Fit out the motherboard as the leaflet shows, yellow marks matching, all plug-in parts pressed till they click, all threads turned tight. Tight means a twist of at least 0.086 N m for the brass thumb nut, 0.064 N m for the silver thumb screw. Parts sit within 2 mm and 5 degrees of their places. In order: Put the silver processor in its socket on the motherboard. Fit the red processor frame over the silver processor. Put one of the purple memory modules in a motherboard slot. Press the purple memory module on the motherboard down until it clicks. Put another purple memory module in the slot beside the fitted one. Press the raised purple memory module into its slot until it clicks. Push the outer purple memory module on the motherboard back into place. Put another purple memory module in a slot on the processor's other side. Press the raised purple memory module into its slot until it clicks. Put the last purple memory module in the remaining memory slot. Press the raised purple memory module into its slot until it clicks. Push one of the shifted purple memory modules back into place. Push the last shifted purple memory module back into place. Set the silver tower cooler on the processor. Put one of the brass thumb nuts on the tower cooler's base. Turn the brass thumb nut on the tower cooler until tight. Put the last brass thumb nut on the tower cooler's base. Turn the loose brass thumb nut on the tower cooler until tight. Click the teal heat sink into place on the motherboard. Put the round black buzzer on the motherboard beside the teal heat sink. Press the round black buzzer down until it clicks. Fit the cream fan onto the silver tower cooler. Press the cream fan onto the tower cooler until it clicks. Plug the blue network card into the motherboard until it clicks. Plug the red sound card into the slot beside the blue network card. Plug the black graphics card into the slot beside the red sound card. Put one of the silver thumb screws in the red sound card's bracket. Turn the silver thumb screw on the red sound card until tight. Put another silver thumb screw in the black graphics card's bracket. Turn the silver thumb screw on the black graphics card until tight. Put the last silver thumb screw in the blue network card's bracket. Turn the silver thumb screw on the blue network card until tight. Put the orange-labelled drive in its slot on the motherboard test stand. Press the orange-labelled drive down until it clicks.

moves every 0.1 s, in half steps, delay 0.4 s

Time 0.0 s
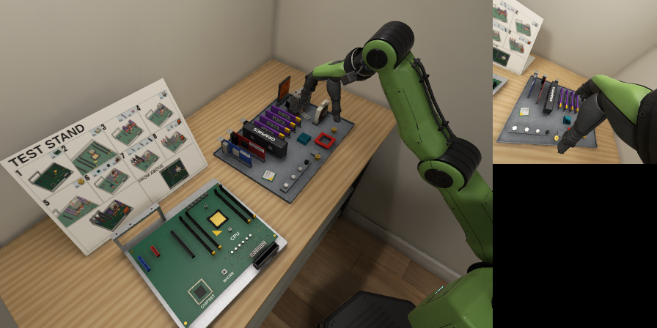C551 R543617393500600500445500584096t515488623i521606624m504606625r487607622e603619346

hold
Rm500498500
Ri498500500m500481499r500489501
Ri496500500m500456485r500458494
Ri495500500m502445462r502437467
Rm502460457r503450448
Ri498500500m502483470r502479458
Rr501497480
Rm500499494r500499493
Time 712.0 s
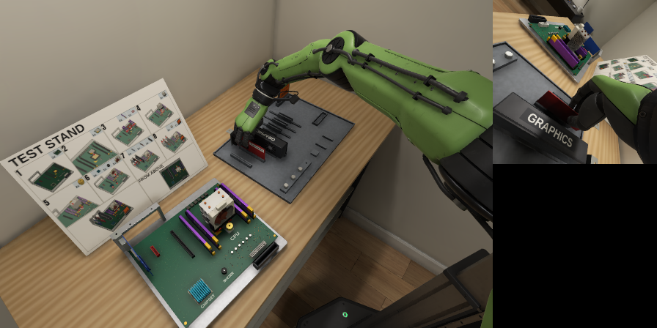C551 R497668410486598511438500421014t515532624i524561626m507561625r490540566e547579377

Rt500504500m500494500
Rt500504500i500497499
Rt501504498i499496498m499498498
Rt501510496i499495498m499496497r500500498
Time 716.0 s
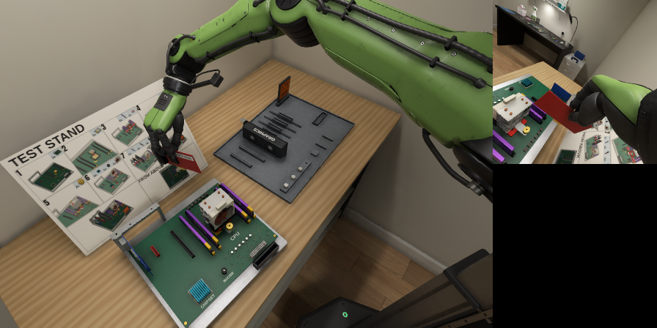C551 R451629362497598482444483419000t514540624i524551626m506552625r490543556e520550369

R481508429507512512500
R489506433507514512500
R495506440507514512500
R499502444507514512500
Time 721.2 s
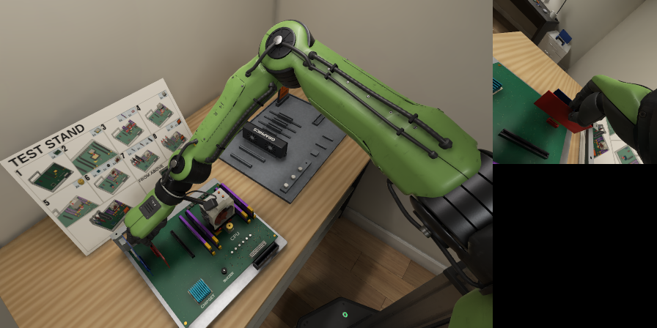C551 R439658321473596504430483431000t515539624i525551626m507551625r490543556e516569366

hold
R500498498
hold
hold
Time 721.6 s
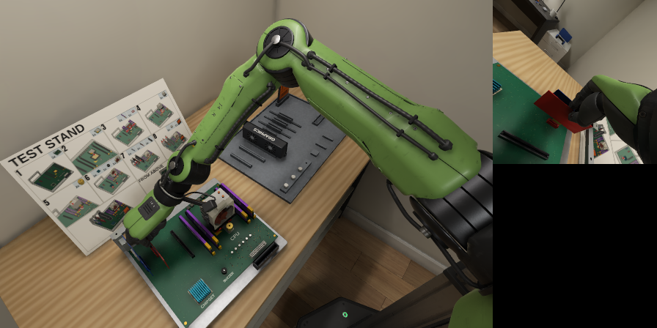C551 R439658321473596504430483431000t515539624i525551626m507551625r490543556e515568365

hold
hold
R500500498
R500502498
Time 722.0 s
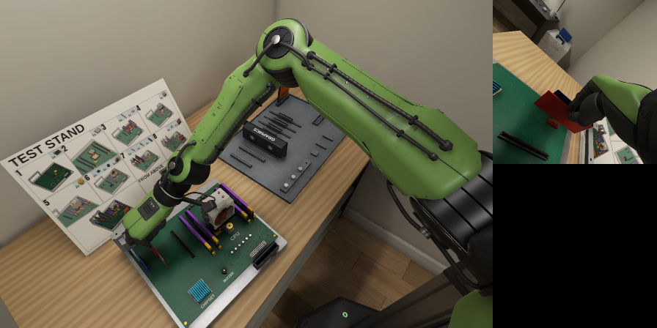C551 R439658321473596504430483431000t515539624i525551626m507551625r490543556e515568365

R500504500
R500506500
R500508500
R500508498
R500508498
R500508500
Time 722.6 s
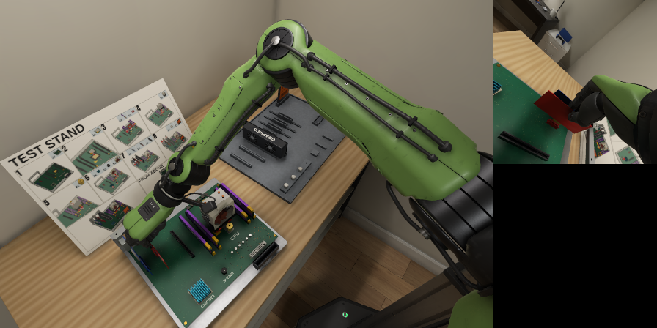C551 R439658321473596504430483431000t515539624i525551626m507551625r490543556e515568365

R500508500
R500508500
R500508498
R502510500
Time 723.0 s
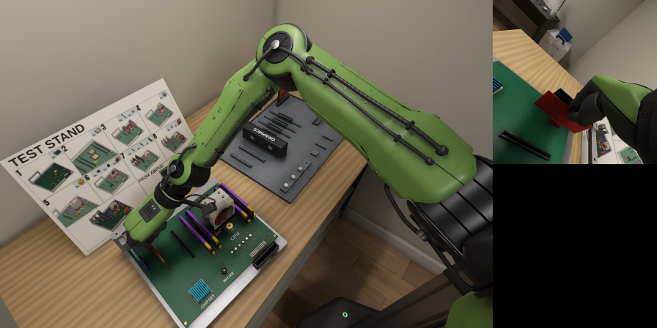C551 R439660321473596504430483431000t515539624i525551626m507551625r490543556e515570365

R502512500
R500512500
R500512500
Ri497494498m499493497
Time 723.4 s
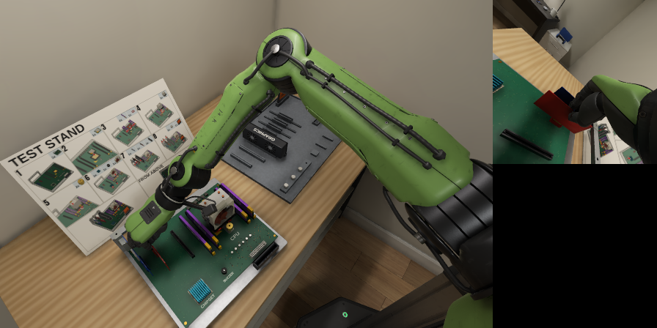C551 R439662321473596504430483431000t515539624i525550626m506551625r490543556e515572365

Rt502515495i497493497m499494497
hold
hold
hold
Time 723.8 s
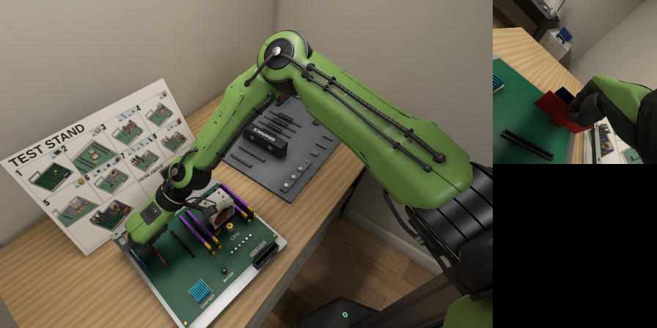C551 R439662321472596504430482431000t514539624i525550626m506550624r490543556e515573365

hold
R502508504
R502506504
hold
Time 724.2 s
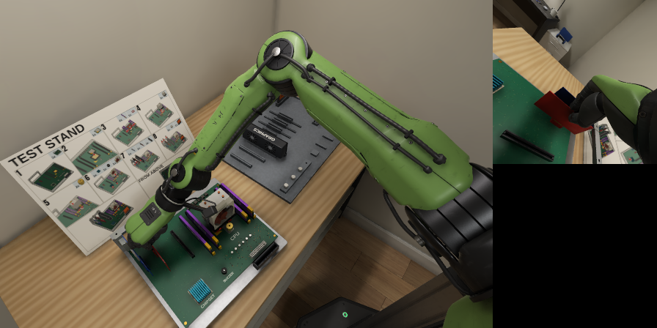C551 R439662321472596504430483431000t514538624i523548625m506550624r490543556e515573364

hold
R502506504
R502504504
R502502504
hold
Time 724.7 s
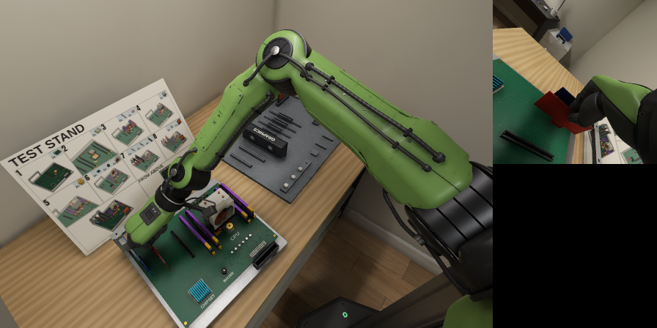C551 R439662321473596504430483431000t514538624i523549625m506550624r490543556e515572364

hold
R500502502
hold
hold
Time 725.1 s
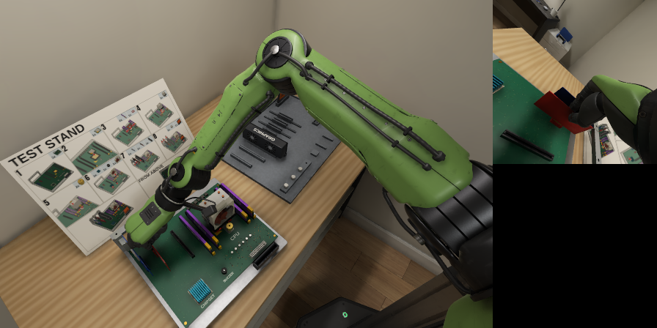C551 R439662321473596504430483431000t514538624i523549625m506550624r490543556e515572365

R500500502500496500500
R500500504500494500500
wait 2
R500500502504496500500
R500500502506492500500
R500500502506488500500
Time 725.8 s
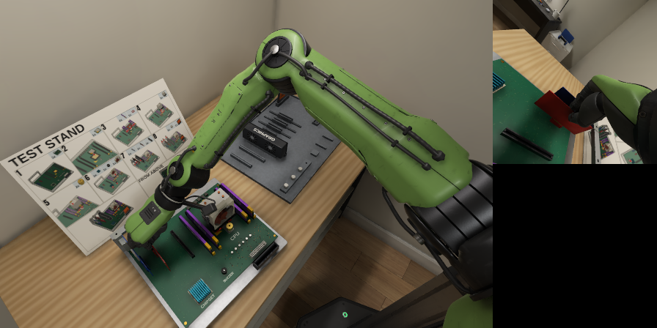C551 R439662321473596503431483429000t514538624i524550625m506550625r490543556e515572365

R500500502506488498500
hold
R502500502502498500500
R502500502t500516494i498493497
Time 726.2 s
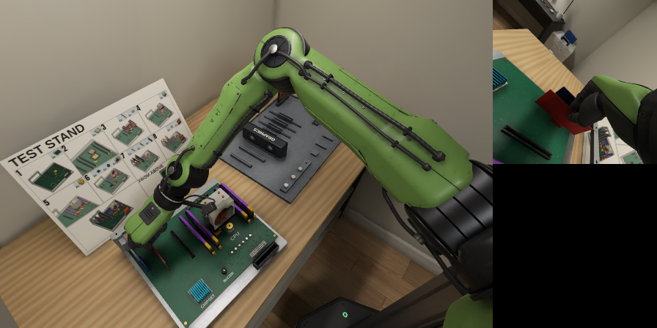C551 R439662321473596505434485426000t515538624i524550625m506550624r490543556e514571364

hold
hold
R500500502498504502500
R500500502496508502500
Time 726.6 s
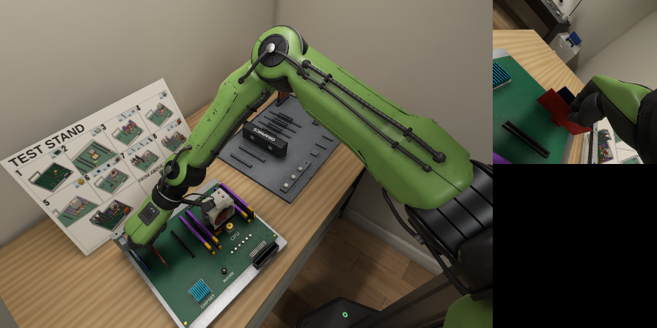C551 R439662321473596506437487423000t515538624i524550626m506550624r490543556e513569363

R500500502494510502500
R500502502494510502500
R500500502
hold
hold
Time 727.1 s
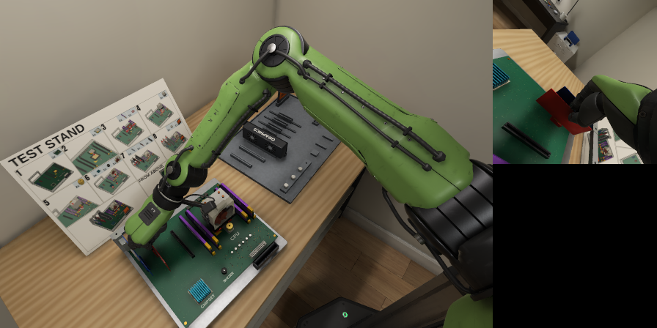C551 R439662321473596505435486426000t515539624i524550626m506550625r490543556e514570364

hold
R500498502
R500496502
R500494502
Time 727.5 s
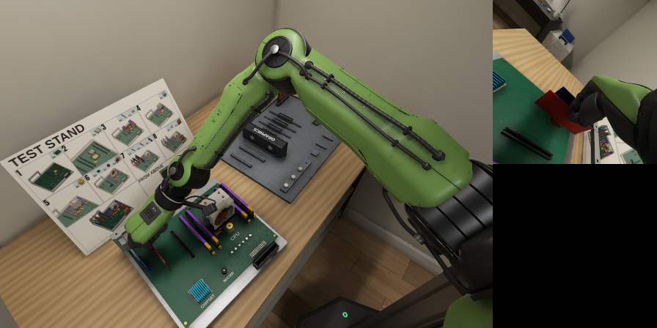C551 R439662321472596504432483429000t514539624i524550626m506550625r490543556e515572365

R500492500
R500492500
hold
R500492502
R504496500
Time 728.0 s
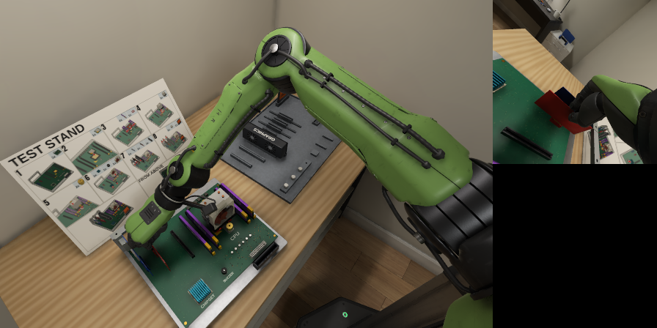C551 R439662321473596504432484429000t514539624i524550626m506551625r490543556e515571365

hold
R502496498
hold
hold
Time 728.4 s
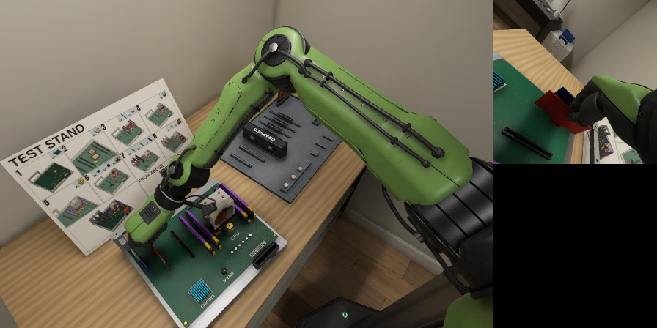C551 R439661321473596504432484429000t514539624i524551626m506551625r490543556e515571365

R504498500t500514495i498493498m500492496
hold
hold
hold
hold
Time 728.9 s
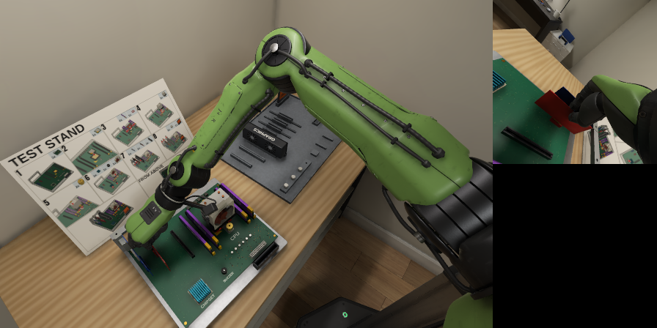C551 R439662321473596504432483429000t514539624i524551626m506551625r490543556e515571365

R502496500498500500500t500510497i498493498m499493497
R502496500498498500500t500503499i499498499m499498499
R502496500498498500500t500499500i500501500m500501500
R502496500498498500500t500498500i500503501m500502500
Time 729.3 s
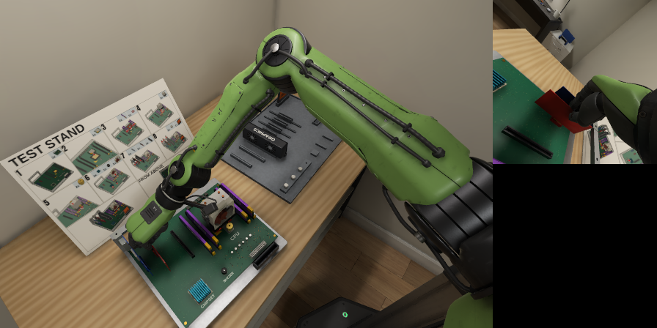C551 R439662321472596504432483429000t514540624i524552626m507552626r490543556e516571365

R502496500498498498500t500497499i500504500m500503499
R502494500496496498500t500496500i500505500m500504500
R500490500492492496500i500509499m500506499r500498504
R498486502490490494500i500510499m500504500r500497506
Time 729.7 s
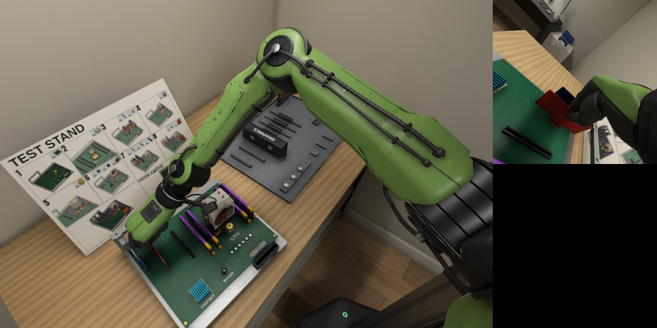C551 R439661321472596503432482429000t514538624i524553626m507553626r490543556e516572366

R498486502490490492500i500509499r500498508
R498488502492492494500t501500500i500500499
R498492500r500500504
Ri500496499
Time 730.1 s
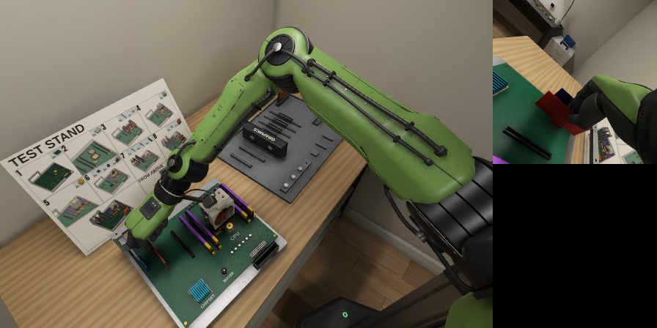C551 R439660321475597498435481427009t514535624i524558627m507559625r490541558e516572366

Ri500498500
R502500500500500500500
hold
R500498500
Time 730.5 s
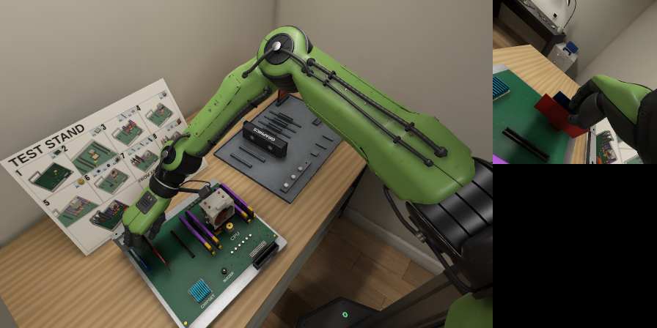C551 R439658321479597492438480424011t515535624i524561625m507560625r490540565e516571365

R500490500e500490500
R500474500e500474500
R502458500e500460500
R502448498e500454500
R502442500e498450498
R502446500e498452498
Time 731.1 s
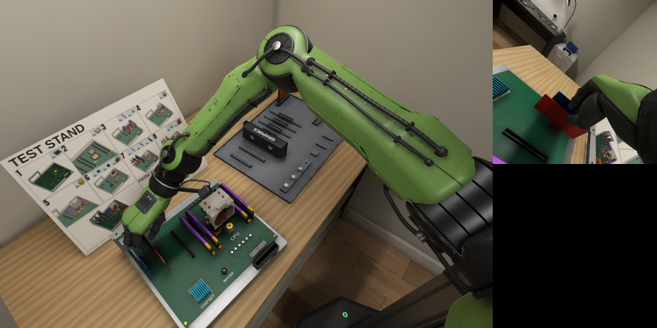C551 R439657321479597492438480424010t515535624i524559626m507560625r490540566e516570365

R504450500e500454500
R506452500e500456500
R506460502e502458502
R504476502e502470502
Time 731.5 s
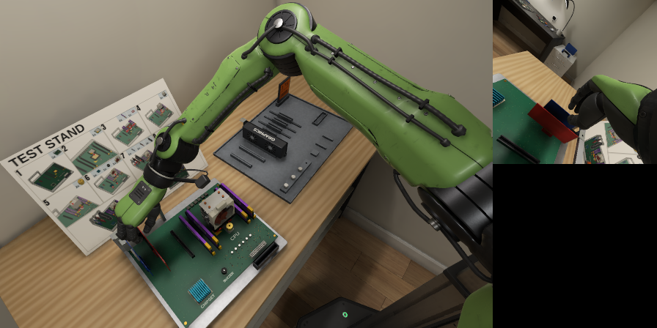C551 R439647321479597491438480424010t515535624i524559626m507560625r490540566e516560365

R502492500
hold
hold
hold
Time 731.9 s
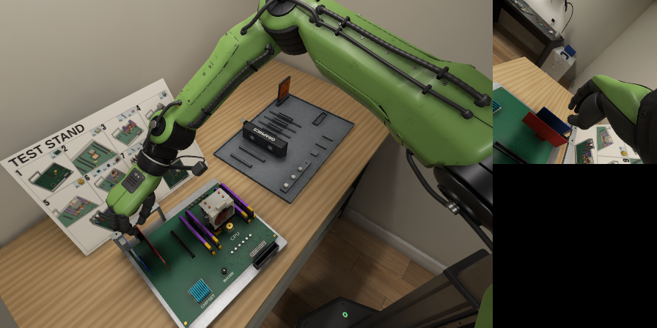C551 R439637321479597492438480424010t515535624i524559626m507560625r490540566e516551365

hold
R502510538498498496500t500491500i500509500m499508500
R508522578496494490500t500484500i500516500m499516500
R517528597497494488500
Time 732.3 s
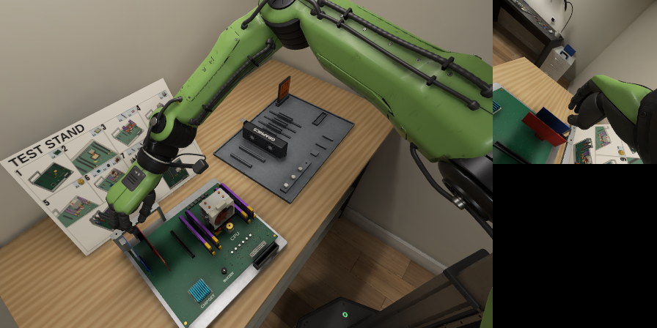C551 R439637321479597492438480425010t515535624i524559626m507560625r490540566e516549365

R525526595496494490500m500508500
R534524590498492490500
R540522584501492488500
R544518582501492486500
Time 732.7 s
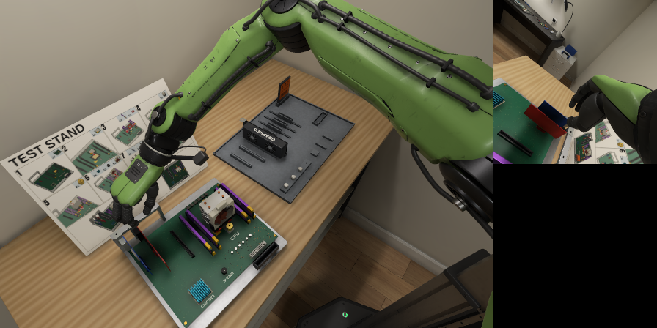C551 R440639329482598490438481423026t515527624i524568626m506568626r490540566e517552366

R550516581501490488500
R554516581503490488500
R558514577502490490500
R560510575502490490500
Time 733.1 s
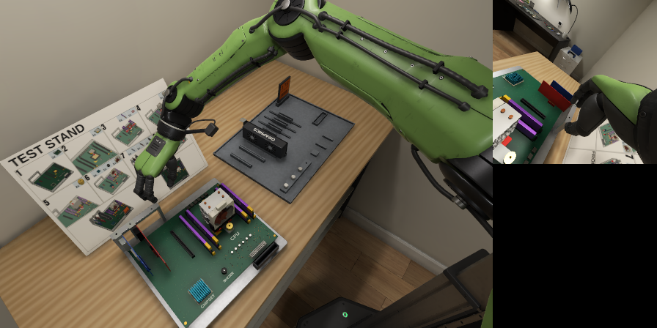C551 R447644349490599488441484421042t515519624i524575626m506575626r490540566e520557369

R562510575504490492500
R562508575506492494500
R563506573
R565506573506498500500
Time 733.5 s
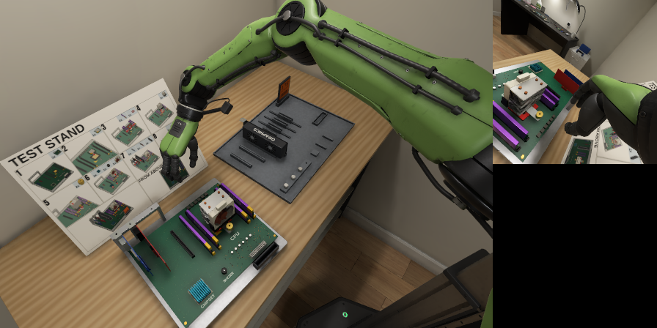C551 R459647366499599488446489417042t515519624i524575626m506575626r490540566e522560370

R567506573506498502500
R567504573506500504500
R567506573504504506500
R569506571504506508500
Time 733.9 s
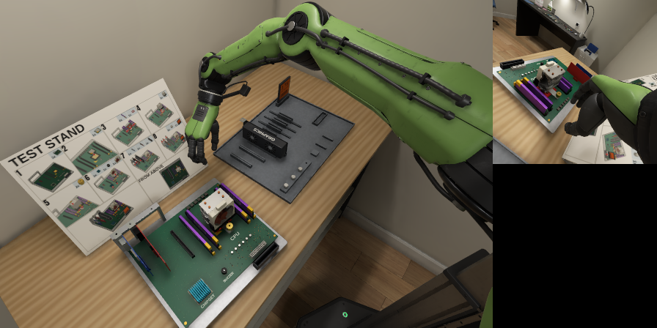C551 R472649382503600491450493414042t515519624i524575626m506575626r490540566e526564372

R573508568506508508500
R577510562506508508500
R581516554506510510500
R576530546508512510500
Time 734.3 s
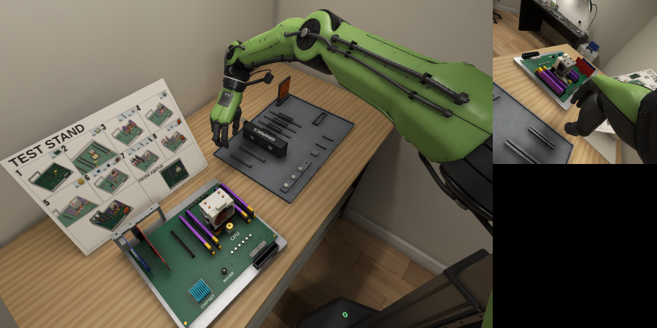C551 R486650398499600494450495414042t515519624i524575626m506575626r490540566e534569375

R564544535512512509500
R535532518
R512512505
hold
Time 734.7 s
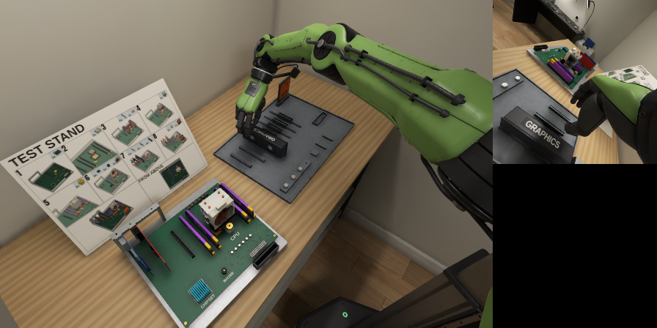C551 R502653411492600498445494417042t515519624i524575626m506575626r490540566e544576377

hold
R498510500502502498500
R500522500504504496500
R500532498506504498500
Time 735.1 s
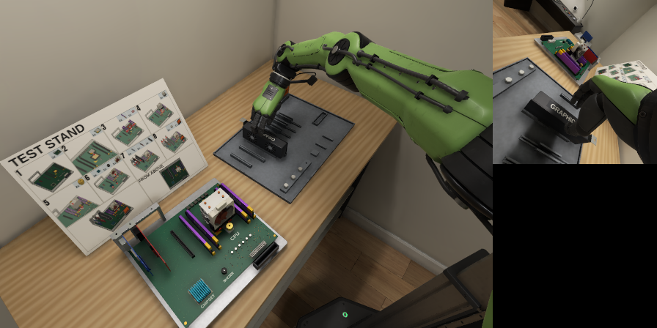C551 R511659416488599504441496420042t515518624i524575626m506575626r490540566e550579377

R500534498508502502500
R500526500506502504500
R502518500504502504500
R500510500
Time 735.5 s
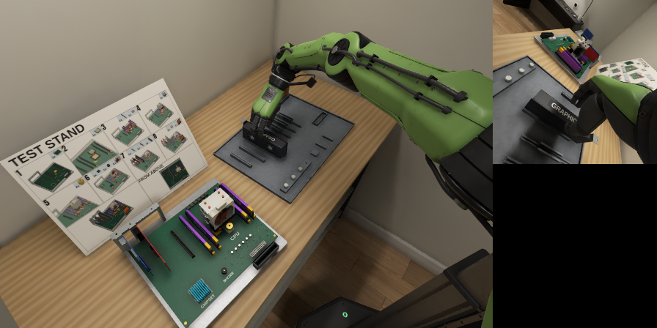C551 R510661416489599505440497420042t515518624i524575626m506575626r490540566e550579378

R500506500502500502500
hold
hold
hold
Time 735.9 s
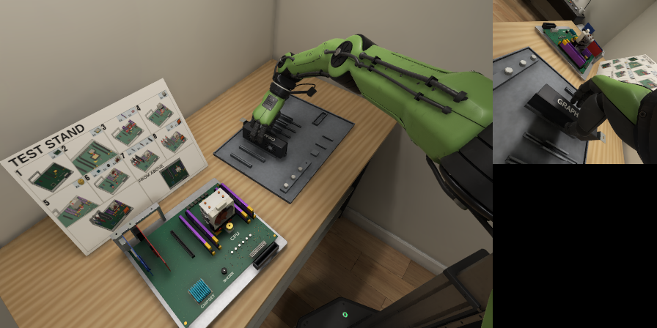C551 R511667416487599510438500422042t515518624i524575626m506575626r490540566e552581377

Rt500505500i500494500m500495500
hold
Rt500505500i500494500m500495500
Rt500504500i500494500m500494500
Ri500499500m500494500
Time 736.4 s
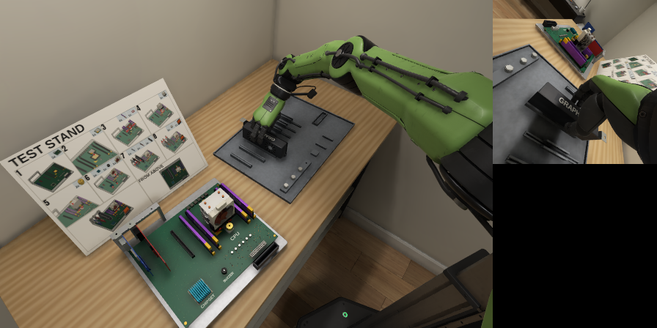C551 R511668416486598511438500422042t515519624i524575626m506575626r490540566e553581377

Rt500499500i500498499m500499499
R500500500t501509498i499494498m500496498r500500499
Rt502519495i499489497m500492496r500500497
Rt502526492i498487497m500489496
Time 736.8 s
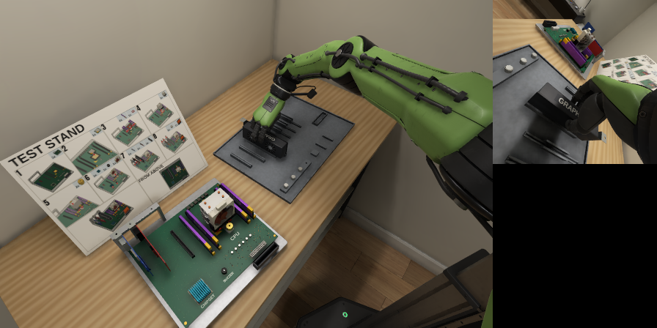C551 R511668416486598511438500422029t515524624i524568626m506569626r490540566e553581377

Rt502524493m499489496r500500497
Ri498486497m499488496r500500497
Ri498486496
Rt502524492r500500497
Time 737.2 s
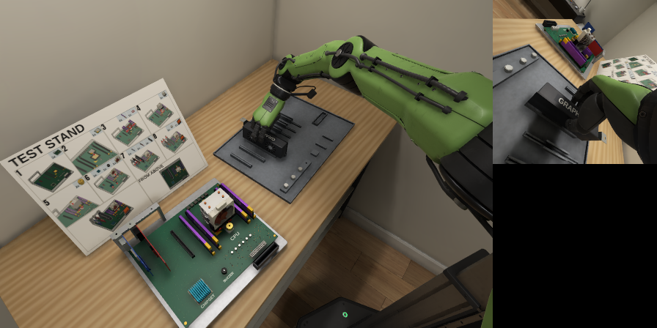C551 R510668416486598511438500422027t515526624i524567625m506568625r490540564e553581377

hold
Rr500501497
hold
hold
Rr500501499
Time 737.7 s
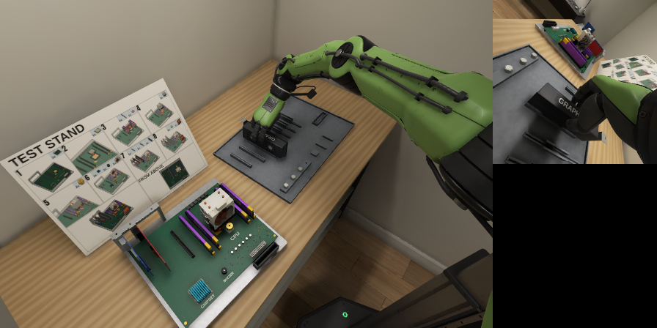C551 R511668416486598511438500422026t515526624i523567626m506567625r490540560e553581377

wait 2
R500494500r500501499
R500480500e500484500
R500466500e500468500
R502462498e500464500
R502468498e500476500
